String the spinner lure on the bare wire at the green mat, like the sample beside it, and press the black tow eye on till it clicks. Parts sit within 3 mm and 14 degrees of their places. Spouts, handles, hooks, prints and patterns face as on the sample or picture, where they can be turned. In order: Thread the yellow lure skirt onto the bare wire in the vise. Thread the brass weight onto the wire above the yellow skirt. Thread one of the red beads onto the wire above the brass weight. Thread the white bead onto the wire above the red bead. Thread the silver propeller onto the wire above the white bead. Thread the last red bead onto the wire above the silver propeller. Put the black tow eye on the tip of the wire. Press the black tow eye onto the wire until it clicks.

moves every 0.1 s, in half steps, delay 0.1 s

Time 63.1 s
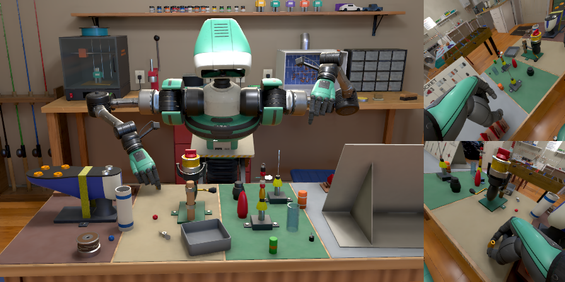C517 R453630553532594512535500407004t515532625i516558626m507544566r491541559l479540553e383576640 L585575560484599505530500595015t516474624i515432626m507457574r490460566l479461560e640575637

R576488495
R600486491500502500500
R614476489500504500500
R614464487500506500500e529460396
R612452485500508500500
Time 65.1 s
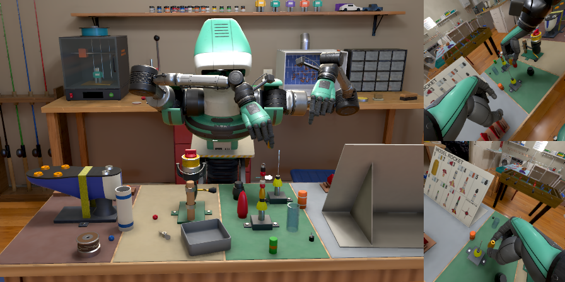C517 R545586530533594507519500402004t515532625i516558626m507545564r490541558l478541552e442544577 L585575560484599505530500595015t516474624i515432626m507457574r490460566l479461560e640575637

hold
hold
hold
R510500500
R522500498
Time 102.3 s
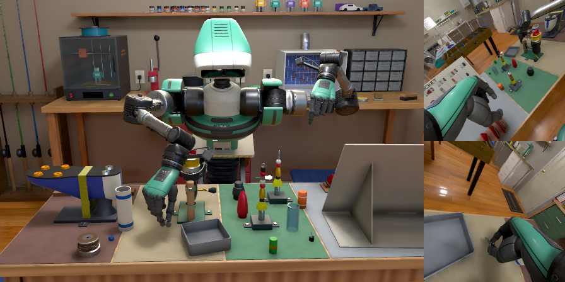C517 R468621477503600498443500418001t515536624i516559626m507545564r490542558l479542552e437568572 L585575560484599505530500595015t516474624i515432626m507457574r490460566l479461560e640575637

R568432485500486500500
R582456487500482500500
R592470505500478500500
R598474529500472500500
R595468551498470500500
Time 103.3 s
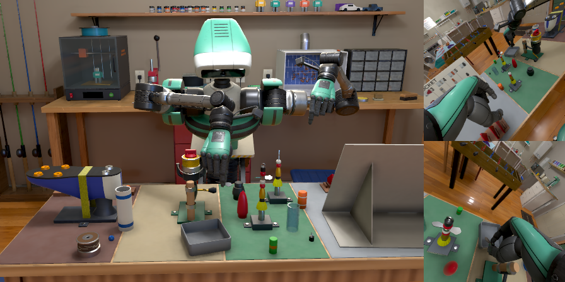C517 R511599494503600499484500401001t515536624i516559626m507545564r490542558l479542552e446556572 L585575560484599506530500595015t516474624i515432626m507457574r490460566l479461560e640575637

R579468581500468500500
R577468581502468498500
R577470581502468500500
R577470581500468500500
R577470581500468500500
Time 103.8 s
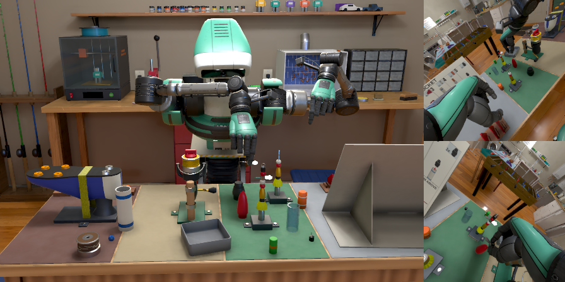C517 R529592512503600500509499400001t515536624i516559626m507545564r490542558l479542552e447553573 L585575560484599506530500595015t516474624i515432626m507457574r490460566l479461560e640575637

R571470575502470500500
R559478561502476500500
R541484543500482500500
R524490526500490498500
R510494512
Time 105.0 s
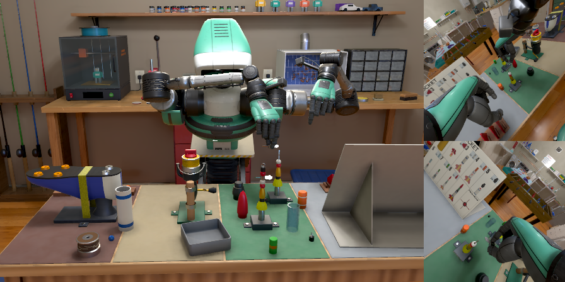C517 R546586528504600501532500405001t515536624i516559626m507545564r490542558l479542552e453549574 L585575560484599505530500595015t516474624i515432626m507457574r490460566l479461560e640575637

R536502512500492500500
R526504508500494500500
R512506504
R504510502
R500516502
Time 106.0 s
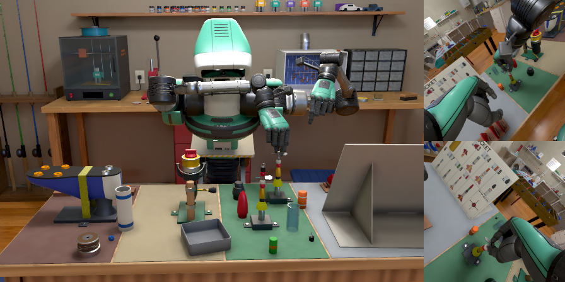C517 R552594530503600501536500407001t515536624i516559626m507545564r490542558l479542552e458552573 L585575560484599505530500595015t516474624i515432626m507457574r490460566l479461560e640575637

R498518500t501505499i501494498
R500510500t500502499i500498499
Rt500499500i500501500
Ri500502500
Rt500498500i500502500
Rt500498500i500503500
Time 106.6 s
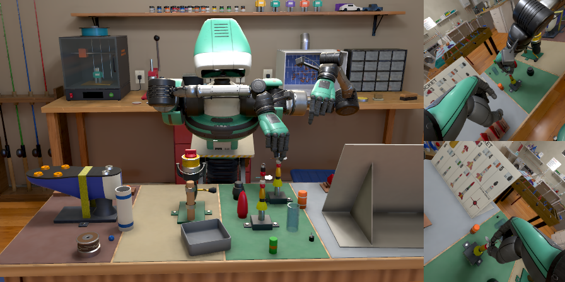C517 R552598530503600501536500407003t516534625i516560626m507545564r490542558l479542552e458554572 L585575560484599505530500595015t516474624i515432626m507457574r490460566l479461560e640575637

Rt500494500i499505500m500500502r500500501l500499501
Rt500493500i499506500m500498504r500499504l500498503
Rm500499503l500499503
Rm500498505r500500504l501498503
Rm500498504r500501503l501498503
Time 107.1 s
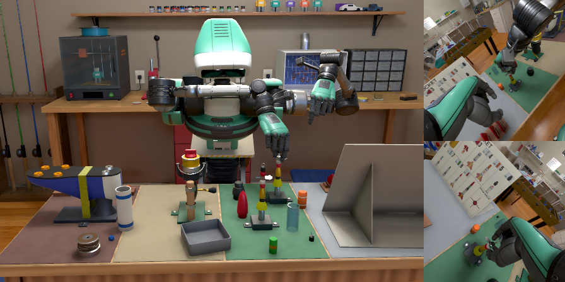C517 R552598530503600501536500407013t515527624i515567626m507544567r490541561l478540555e458554572 L585575560484599505530500595015t516474624i515432626m507457574r490460566l479461560e640575637

Rm500499504r500500502l501499503
Rr500500502
Rm499501502
Rr500500501l500500501
Rm500501502r500499501l500500501
hold
Rr500499501l500501501
R492494498
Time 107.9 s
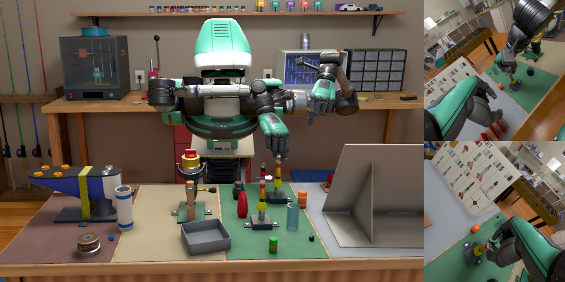C517 R552598530503600501536500407014t515527624i515568626m507543574r490540565l478539559e458554572 L585575560484599505530500595015t516474624i515432626m507457574r490460566l479461560e640575637

R478484494
R462476502
R450476517500504500500
R441484545500508500500t500498500i500501500
R437494573500512500500
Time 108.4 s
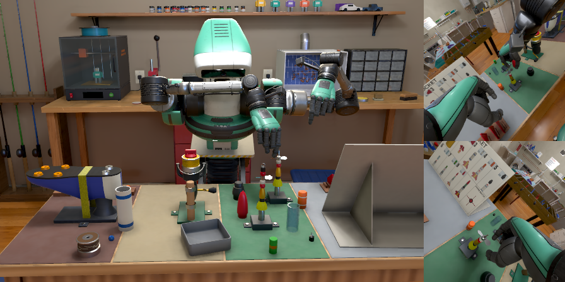C517 R544594532504600501534499406014t515527624i515568626m507543574r490540566l478539560e452552573 L585575560484599505530500595015t516474624i515432626m507457574r490460566l479461560e640575637

R431500591500516500500
R425502593500518498500
R413502579500522498500
R399504561500524500500e416488535
R388504539502526500500
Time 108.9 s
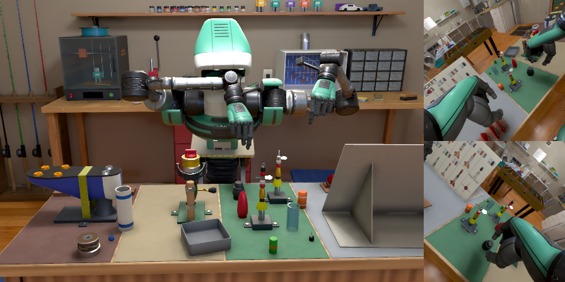C517 R526594552506600499520498402016t515525624i515569626m507543574r490540566l478539560e434549577 L585575560484599505530500595015t516474624i515432626m507457574r490460566l479461560e640575637

R382504521502528500500
R380502505502528498500
R380504491500528498500
R380504483500528498500
R380504477500528500500
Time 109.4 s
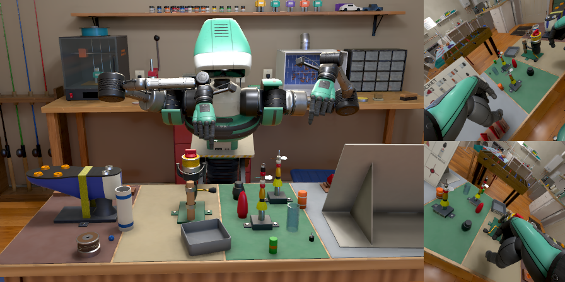C517 R497594555508600497497498400016t515525624i515569626m507543574r490540566l478539560e411551590 L585575560484599505530500595015t516474624i515432626m507457574r490460566l479461560e640575637

R380502475500528500500e429528573
R382502475500528500500e437526575
R382502477500528498500e445528577
R382504475500528498500
R382504475500528498500
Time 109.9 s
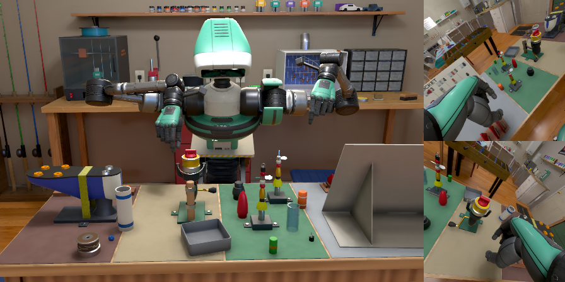C517 R467595549509600496473498404016t515525624i515569626m507543574r490540566l478539560e393559608 L585575560484599505530500595015t516474624i515432626m507457574r490460566l479461560e640575638

R384504475500528498500
R384502475500528498500
R384502475500528500500
R382502475498528500500
R382502475498526498500
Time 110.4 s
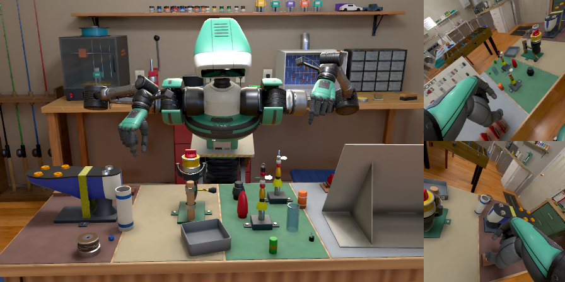C517 R435596542509599493449499414016t515525624i515569626m507543574r490540566l478539560e385568627 L585575560484599505530500595015t516474624i515432626m507457574r490460566l479461560e640575638

R382502475498526498500
R384504475500528498500
R388516475500528500500
R392536475498526498500
R408560479498522500500
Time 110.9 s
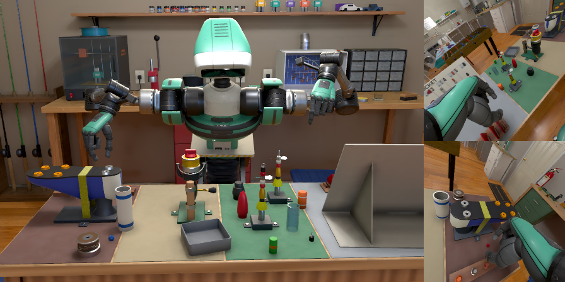C517 R409599536509599491432500427016t515525624i515569626m507543574r490540566l478539560e384571633 L585575560484599505530500595015t516474624i515432626m507457574r490460566l479461560e640575638

R428584485498516500500
R456600489500510500500
R478606496500506500500
R494590498
R500566500
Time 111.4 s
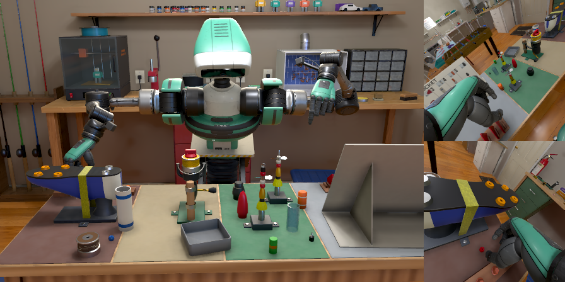C517 R395621533509599490425500434016t515525624i515569626m507543574r490540566l478539560e383574636 L585575560484599505530500595015t516474624i515432626m507457574r490460566l479461560e640575638

R500538500
R500516500
hold
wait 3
R502500500i500501500
R506504500
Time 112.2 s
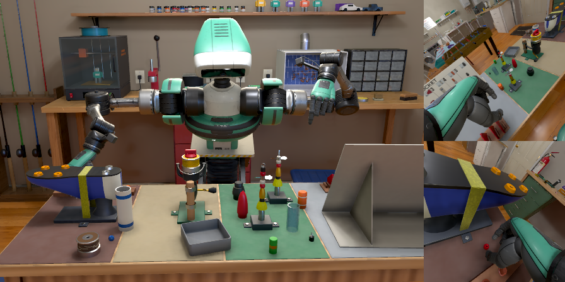C517 R395628533509599490425500434016t515525624i515569626m507543574r490540566l478539560e383575636 L585575560484599505530500595015t516474624i515432626m507457574r490460566l479461560e640575638

R508506498
R508508498
R506508498
R504510500
R502510500
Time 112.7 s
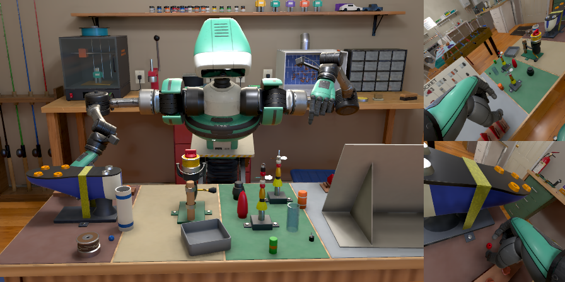C517 R397630533509599490425500434016t515525624i515569626m507543574r490540566l478539560e383575635 L585575560484599505530500595015t516474624i515432626m507457574r490460566l479461560e640575638

R502510500
R502510500
R500510500
R500510500
R500508500
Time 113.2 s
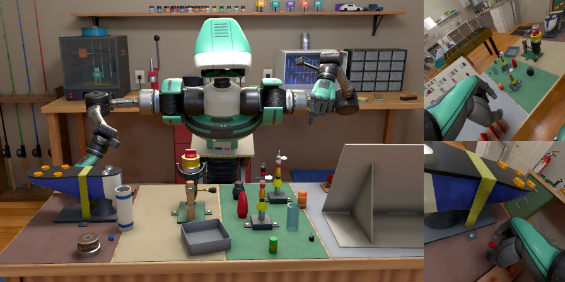C517 R397633533509599490425500434016t515525624i515569626m507543574r490540566l478539560e383576635 L585575560484599505530500595015t516474624i515432626m507457574r490460566l479461560e640575638

R500500500
Rt500499500
hold
hold
hold
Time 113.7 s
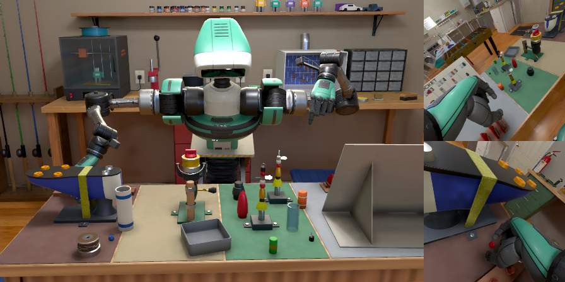C517 R397633532509599490425500434017t515524624i515569626m507543574r490540566l478539560e383576635 L585575560484599505530500595015t516474624i515432626m507457574r490460566l479461560e640575638

hold
R498498502
R496498502t500502500i500496500
Rt500505500i500494500
R498498500498502498500i500494500
Rt500504500i500494500
R500498500500500500500t500504500i501494500
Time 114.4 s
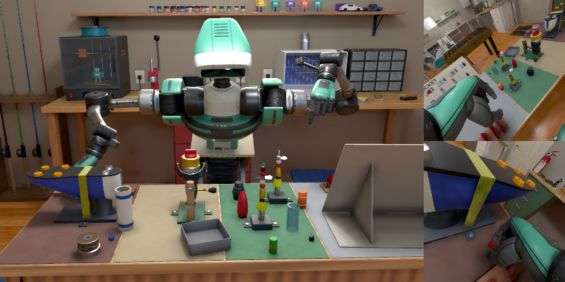C517 R397633533509599489424500435011t515528624i515564626m507543574r490540566l478539560e383576635 L585575560484599505530500595015t516474624i515432626m507457574r490460566l479461560e640575638

Rt500504500i501494500
Rt500504500i501494500
Rt500504500i501494500
Rt500502500i500496499
Rt501506498i501493497m500500498r500500498l501500498
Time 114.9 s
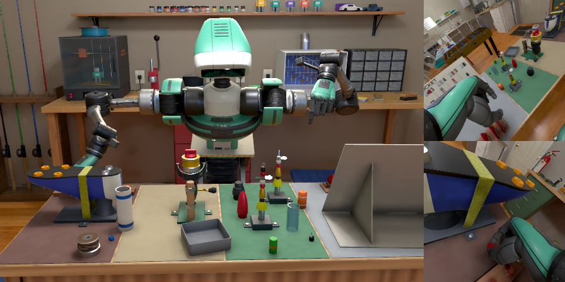C517 R397632533509599489424500435003t515532625i516558627m507543574r490540566l478539560e383576635 L585575560484599505530500595015t516474624i515432626m507457574r490460566l479461560e640575638

Rt501507498i501493497m500500497r500500497
Rt501510497i502491497m500500497l501500497
Rm500500497r500500497
Ri501491498m500500497r500500497l500500498
Rm500500497l500500498
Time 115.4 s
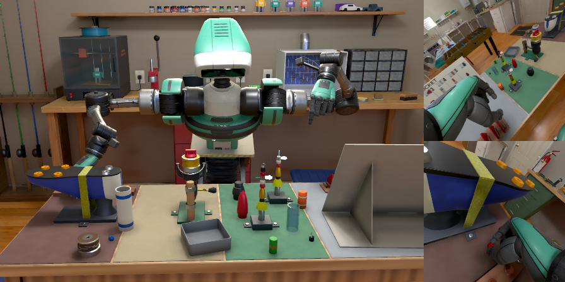C517 R397632533509599489424500435002t515533624i517556626m507543571r490540563l479539557e383576635 L585575560484599505530500595015t516474624i515432626m507457574r490460566l479461560e640575638

Ri501491497m500500497r500500497l500500498
hold
R500496502m500500497r500501498l500501498
R500486502
R500474500
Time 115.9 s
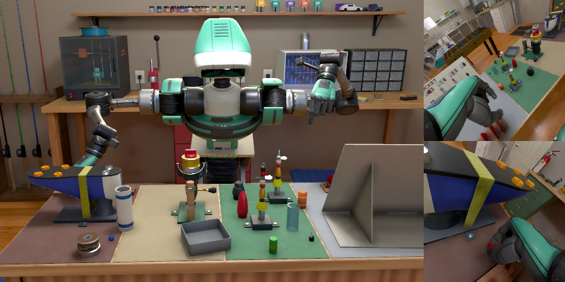C517 R397632533509599489424500435002t515533624i516556626m507543566r490540559l479540554e383576635 L585575560484599505530500595015t516474624i515432626m507457574r490460566l479461560e640575638

R506454500m500501499r500501499l500501499
R516428504500496500500
R536412508500492500500
R562414513500488500500
R586430515500484500500
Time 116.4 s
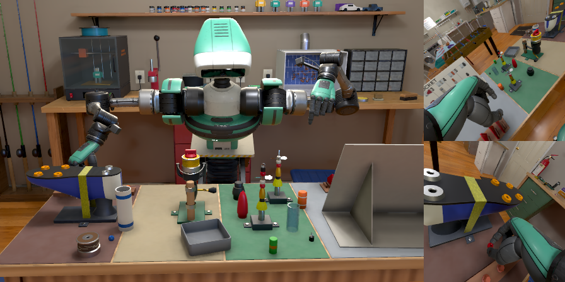C517 R401617534510599489426500432002t515533624i516556626m507544564r490541558l478541552e383574635 L585575560484599505530500595015t516474624i515432626m507457574r490460566l479461560e640575638

R602452517500478500500
R610470519500476500500
R612478519500476500500
R612480521502478500500
R612480521502478500500e511484450
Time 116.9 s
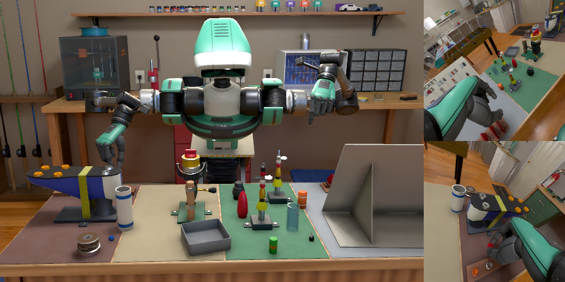C517 R425607538511599491438499421002t515533624i516556626m507544564r490541558l478541552e384572630 L585575560484599505530500595015t516474624i515432626m507457574r490460566l479461560e640575638

R614480519500478498500e515482446
R614480517500476498500e521476440
R614480513500476500500e527478430
R614480509500476500500
R614482505500476498500
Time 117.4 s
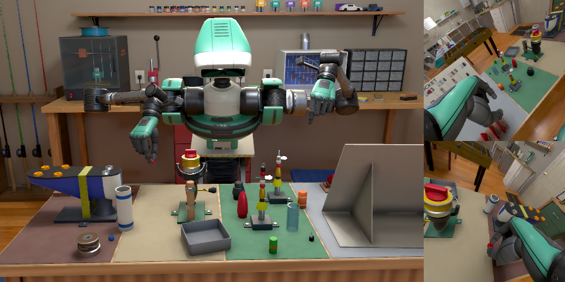C517 R453602542512599493455499411002t515533624i516556626m507544564r490541558l478541552e388568616 L585575560484599505530500595015t516474624i515432626m507457574r490460566l479461560e640575638

R614480501502476498500
R614478497500478500500
R616478495500478500500e565470421
R614480489500476500500
R612480485500476498500
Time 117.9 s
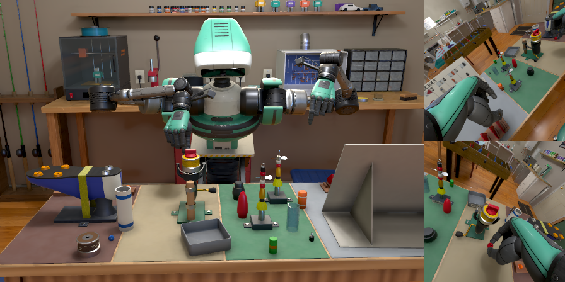C517 R482597542513599496473500404002t515533624i516556626m507544564r490541558l478541552e402562595 L585575560484599505530500595015t516474624i515432626m507457574r490460566l479461560e640575638

R612480481500476498500
R612480479500478498500
R612478475498478500500
R612478475498478500500
R612478475498476498500
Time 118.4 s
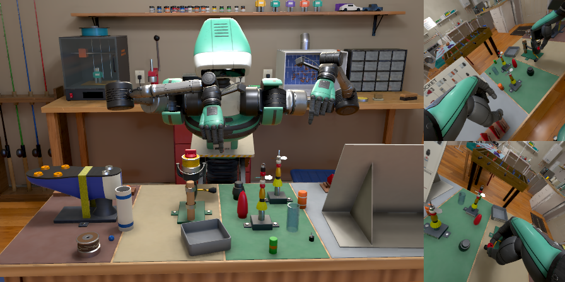C517 R510592538513599499493500400002t515533624i516556626m507544564r490541558l478541552e422557580 L585575560484599505530500595015t516474624i515432626m507457574r490460566l479461560e640575638

R612480475500476498500
R608480475500478498500
R602480475498480498500
R584484479498484498500
R560488485498488498500
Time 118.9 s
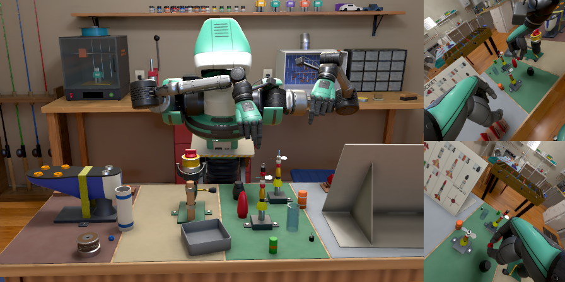C517 R538588532513599502513501401002t515533624i516556626m507544564r490541558l478541552e445555573 L585575560484599505530500595015t516474624i515432626m507457574r490460566l479461560e640575638

R532492492498492498500
R512496496t502509498r500501499
hold
hold
hold
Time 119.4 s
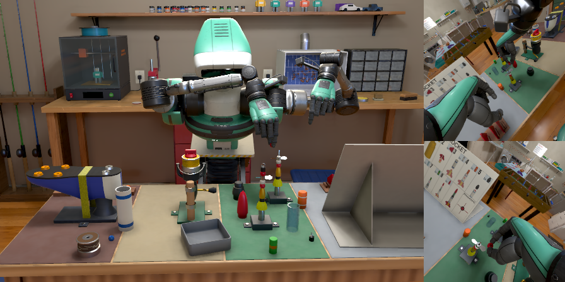C517 R546586529514599502519500402002t516533625i516556626m507544564r490542557l478541552e453555572 L585575560484599505530500595015t516474624i515432626m507457574r490460566l479461560e640575638

hold
R510500500
R520500502
R528502502
R526502500
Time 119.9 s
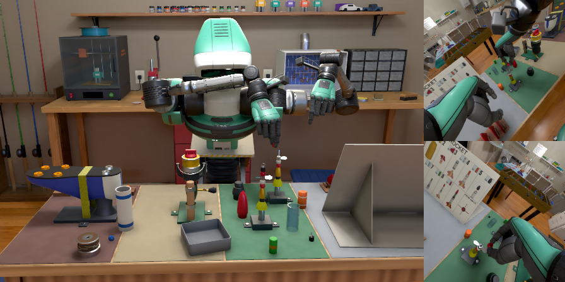C517 R549586530514599502519500402002t516533625i516556626m507544564r490542557l478541552e454555572 L585575560484599505530500595015t516474624i515432626m507457574r490460566l479461560e640575638

R516504500
R508506500
R502510500
R500512500
R500516502
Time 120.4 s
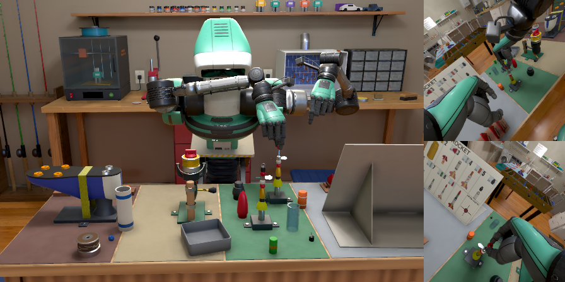C517 R552588529514599502519500402002t516533625i516556626m507544564r490542557l478541552e458555572 L585575560484599505530500595015t516474624i515432626m507457574r490460566l479461560e640575638

R500520502
R500520500
R500518500t501507498i501494498
R500516500t500502499i500498499
R500514500t500499500i500501500
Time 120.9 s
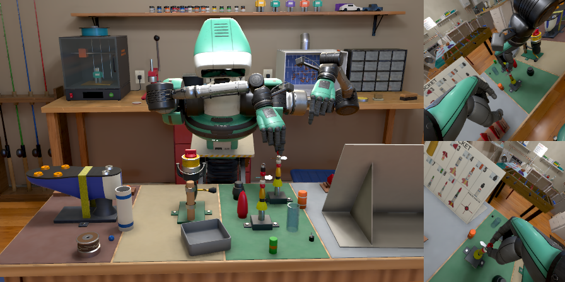C517 R552593530514599502519500402003t516533625i516556626m507544564r490542557l478541552e457557571 L585575560484599505530500595015t516474624i515432626m507457574r490460566l479461560e640575638

Rt500499500i500501500
Rt500498500i500502500
Rt500498500i500502500
Rt500494500i499507500m500500502r500499501l500499501
Rt500493500i499510500m500498504r500499502l500499504
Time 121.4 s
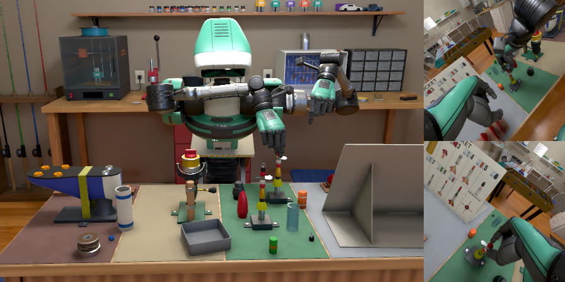C517 R552594530514599502519500402007t515530625i516559626m507545564r490542557l478541552e457558571 L585575560484599505530500595015t516474624i515432626m507457574r490460566l479461560e640575638

Rt500496500m500498505r500499506
Rt500499500m500498504r500499505
R498498500t500501500m500499503l500500502
R488492500m499500502r500500502 L502496504
R474484498m499500502r500500502l500500502 L502492506
